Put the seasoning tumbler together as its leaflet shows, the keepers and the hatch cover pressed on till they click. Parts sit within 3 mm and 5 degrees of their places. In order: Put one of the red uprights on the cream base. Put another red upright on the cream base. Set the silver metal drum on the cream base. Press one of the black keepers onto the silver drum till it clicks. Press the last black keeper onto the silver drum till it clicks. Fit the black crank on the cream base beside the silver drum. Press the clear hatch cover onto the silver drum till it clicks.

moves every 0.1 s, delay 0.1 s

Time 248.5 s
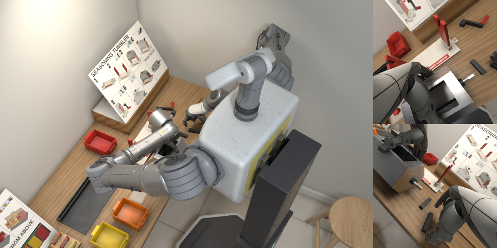C552 R509859526499600495402500520044t512509634i516592636m507547580r489544571e592753558 L476853487545586478578450463104t508516630i525384633m506387635r489387631e429779412

Lt500492502i500506502m500502501r500502500
Lt500472504i499516504m500508501r500504501
Lt501454503i499525505m500514501r500508502
Lt501452501i499528504m500516500r500510502
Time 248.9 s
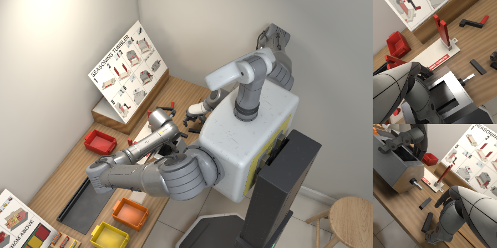C552 R509859526499600495402500520044t512509634i516592636m507547580r489544571e592753558 L476852487545586478578450463104t508513631i525386634m506387635r489387631e429779412

Lt501454501m500517501
Lt500455500
Lt500455500r500511502
Lt500455500
L499495499t500455500e497495503
L499484500t500455500r500508502
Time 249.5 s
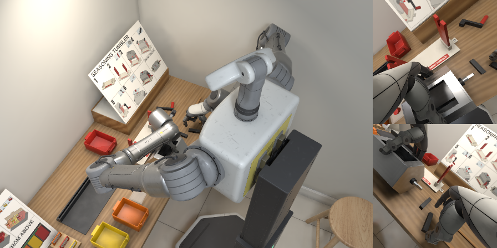C552 R509859526499600495402500520044t512509634i516592636m507547580r489544571e591753558 L477852487546586478578449463104t509512632i525386633m507386635r489386631e429779412

L501469504t500457500i498530505m499520501
L505454509t499458500r500511502
L505446514t499458500r500512503e493475521
L501443521t499458500e494471526
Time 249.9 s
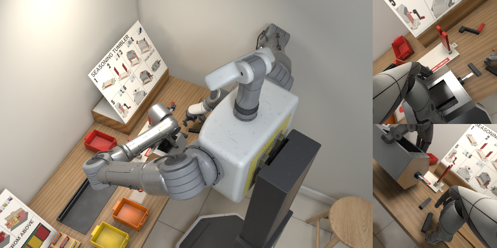C552 R509859526499600495402500520044t512509634i516592636m507547580r489544571e592753558 L477839490545587479578450463104t509510632i525384633m506384635r489384630e426772416

L488452525499500500500t499458500m500521501e494470524
L471465528t499459500r500513503
L456479529499500500500t498459500i499532505
L449489527t498459500
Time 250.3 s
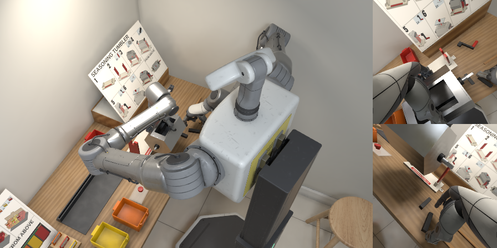C552 R509859526499600494402500520044t512509634i516592635m507547580r489544571e591753558 L470822500545586478578450464104t509510632i525384633m507384635r489384630e423762423

L449497523t498459500
L452503521t498459500i498532505
L464508516t498459500
L481512508t498460500e504499507
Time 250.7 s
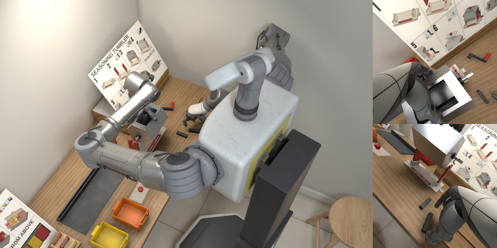C552 R509859526499600495402500520044t512509634i516592636m507547580r489544571e592753558 L450823510546586477578449464104t509510632i525384633m507384635r489384630e423758426

L494510501t498460500r500514503
L500504499t497460500
L500500498500500501500t497460500i498533505
Lt497460500
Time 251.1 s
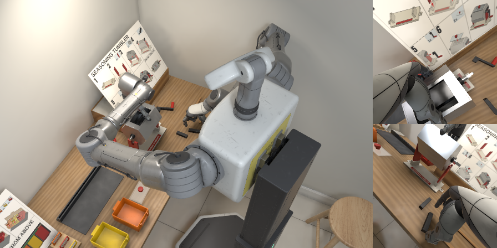C552 R509859526499600495402500520044t512509634i516592636m507547580r489544571e592753558 L447826512545586477578449464104t509510632i525384633m507384635r489384630e423758426

Lt497460500
Lt497461500m499522501
Lt497461500
L501499498t496461500
L502501498500500499500t496461500
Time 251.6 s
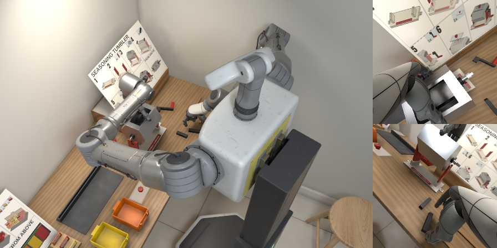C552 R509859526499600494402500520044t512509634i516592636m507547580r489544571e592753558 L447827512545586477579450464104t509510632i525384633m507384635r489384631e424758426

L502503498499500498500t496461500
L502503498t496461500
L501503498499500499500t496462500
L500504498t496462500r501515503
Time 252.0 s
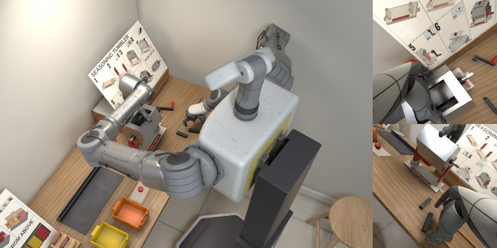C552 R509859526499600494402500520044t512509634i516592635m507547580r489544571e592753558 L448829512546585476578448464104t509510632i525384633m507384635r489384631e424760427

L500505498t495462500
L500505498t495462500i499534505
L500503499t495462500r500515503
Lt495462500
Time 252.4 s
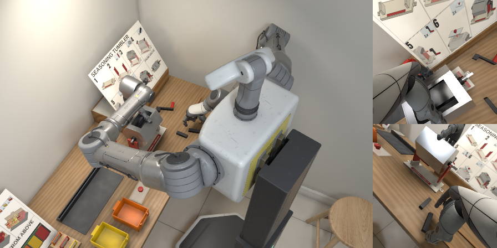C552 R509859526499600495402500520044t512509634i516592636m507547580r489544571e592753558 L448832512547585476577448465104t509510632i525384633m507385635r489384631e425761427

Lt495463500
L500498498t495463500
Lt495463500
Lt495463500i498534505
L500499498t495462500
L500503498t495462500
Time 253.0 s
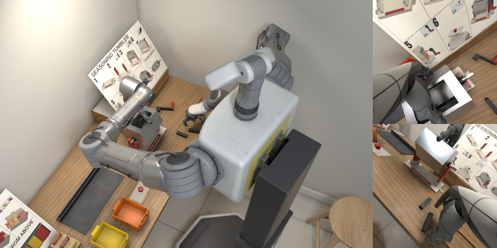C552 R509859526499600494402500520044t512509634i516592635m507547580r489544571e592753558 L447832512547585476577448465104t509510632i525384633m507385635r489384631e425761427

L500507498t495463500
L501510499t495463500
L501510499t495463500r500516503
L501506499t495462500
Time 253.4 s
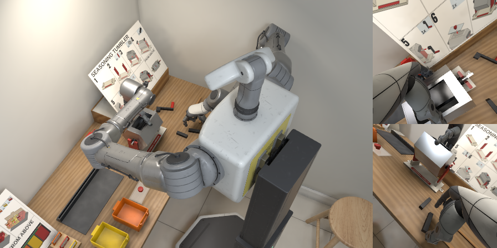C552 R509859526499600495402500520044t512509634i516592636m507547580r489544571e592753558 L448836512547585476577447465104t509511632i525384633m507385635r489385631e427763427

Lt495462500
R500499499 Lt495462500
Lt495462500
L500503498t495470502i499525505m500516501r500511503
L500502497t498490502i500508503m500505501r500504501
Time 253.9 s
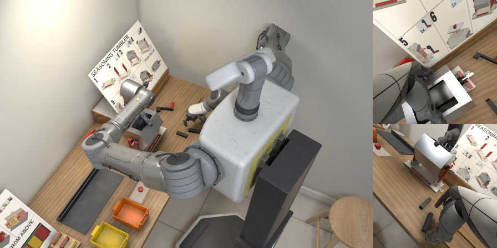C552 R509859526499600495402500520044t512509634i516592636m507547580r489544571e592753558 L448836512547585476577447465104t509512632i525385633m507385635r489385631e427763427

Lt500500501i500499500m500499500r500499500
L501501498t500499500r500499499
Lt500499500i500500499m500498499r500498499
Li500500499r500498499
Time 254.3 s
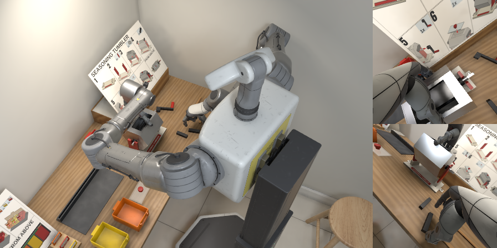C552 R509859526499600494402500520044t512509634i516592635m507547580r489544571e592753558 L448837512547585476577447465104t508515631i525383632m507384635r489384630e427763427

Lt500501500i500498498m500497498r500497498
Lt499505497i500493495m500494496r500494496
Lt499510495i500489492m500492494r500492494
Lt499511495i500488492m500491493r500491494
